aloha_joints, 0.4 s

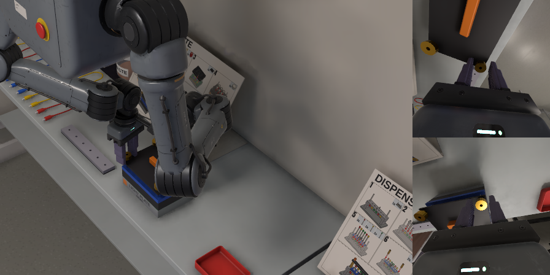R joints -2 15 -35 97 -72 -78 -70, 264 -90 114, 0 0 -100, -4 -100 0, 36. L joints -21 9 -55 104 66 -77 92, 163 57 114, 0 0 -100, -97 -23 0, 36. Torso joints 727. Base. Camera -608 -1149 1381, 51 58 -64, 77 -63 4
[-0.366, 0.160, -0.954, 1.817, 1.156, -1.342, 1.605, 0.39, -0.034, 0.270, -0.603, 1.688, -1.259, -1.359, -1.223, 0.38, 0.727, 0.000, 0.000, 0.000]

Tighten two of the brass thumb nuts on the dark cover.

[-0.364, 0.159, -0.953, 1.815, 1.155, -1.344, 1.604, 0.21, -0.039, 0.264, -0.595, 1.691, -1.265, -1.365, -1.216, 0.21, 0.727, 0.000, 0.000, 0.000]
